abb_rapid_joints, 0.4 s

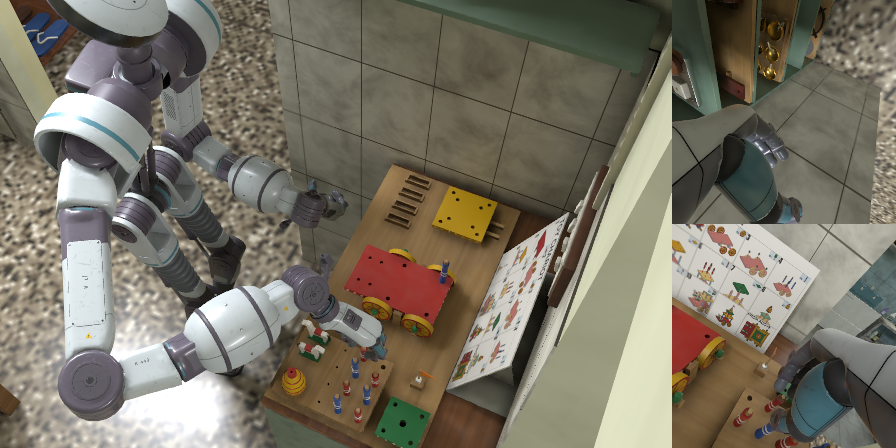R joints 73 66 -77 119 41 -69 68, 633 -302 1015, 1 0 -100, 99 -14 1, 24, tips 21 36 154, 34 80 154, 9 80 154. L joints -4 2 -17 106 132 99 156, 332 275 712, -44 83 -34, -71 -9 69, 56, tips 22 -19 153, 30 -96 155, 6 -96 154. Torso joints 557. Base. Camera 834 -949 2585, -19 50 -84, 95 31 -3
T_ROB_R: MoveAbsJ [73.3,66.2,-76.8,119.5,41.0,-68.9,68.4], vmax, fine, tool0;
T_ROB_R: g_MoveTo 24.2;
T_ROB_R: Set_thumb [21.3,35.6,153.5];
T_ROB_R: Set_index [33.8,80.1,154.5];
T_ROB_R: Set_middle [9.0,80.4,154.2];
T_ROB_L: MoveAbsJ [-4.1,2.4,-16.7,106.5,132.5,99.5,156.3], vmax, fine, tool0;
T_ROB_L: g_MoveTo 56.3;
T_ROB_L: Set_thumb [21.5,-19.3,153.4];
T_ROB_L: Set_index [29.6,-95.7,154.9];
T_ROB_L: Set_middle [6.2,-96.3,154.5];
Set_torso [557.5];
Set_base [0.0,0.0,0.0];

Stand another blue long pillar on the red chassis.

T_ROB_R: MoveAbsJ [72.5,68.9,-77.6,120.0,40.7,-66.1,68.0], vmax, fine, tool0;
T_ROB_R: g_MoveTo 24.3;
T_ROB_R: Set_thumb [21.4,35.6,153.5];
T_ROB_R: Set_index [33.7,79.8,154.5];
T_ROB_R: Set_middle [9.0,80.5,154.2];
T_ROB_L: MoveAbsJ [-4.0,2.4,-16.7,106.6,132.4,99.5,156.3], vmax, fine, tool0;
T_ROB_L: Set_thumb [21.6,-19.5,153.4];
T_ROB_L: Set_index [29.6,-95.8,154.8];
T_ROB_L: Set_middle [6.2,-96.4,154.5];
Set_torso [556.5];
